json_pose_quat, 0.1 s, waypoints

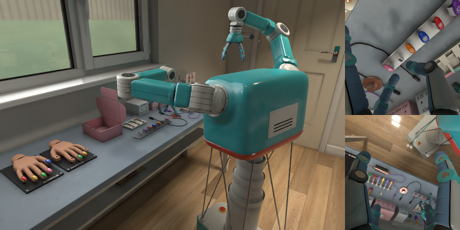R 329 -186 372, 0 0 -100, 0 100 0, 126, tips 0 -73 123, 72 0 123, 0 72 123, -72 0 123. L 474 176 90, 13 5 -99, -34 94 0, 21, tips 0 17 123, 96 0 108, 0 -17 123, -96 0 109. Base. Camera -557 834 560, 76 -53 -37, -57 -82 0
{"right": {"position": [0.329, -0.186, 0.372], "rotation": [0.002, 0.001, 1.000, 0.000], "gripper": 0.126, "thumb": [0.000, -0.073, 0.123], "index": [0.072, 0.000, 0.123], "middle": [0.000, 0.072, 0.123], "ring": [-0.072, 0.000, 0.123]}, "left": {"position": [0.474, 0.176, 0.090], "rotation": [0.066, -0.170, 0.983, 0.013], "gripper": 0.021, "thumb": [0.000, 0.017, 0.123], "index": [0.096, 0.000, 0.108], "middle": [0.000, -0.017, 0.123], "ring": [-0.096, 0.000, 0.109]}, "base": [0.000, 0.000, 0.000]}

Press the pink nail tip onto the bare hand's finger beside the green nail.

{"right": {"position": [0.329, -0.186, 0.373], "rotation": [0.000, 0.000, 1.000, 0.000]}, "left": {"position": [0.495, 0.138, 0.060], "rotation": [0.069, -0.169, 0.983, 0.013], "gripper": 0.022, "index": [0.096, 0.000, 0.109]}, "base": [0.000, 0.000, -0.001]}
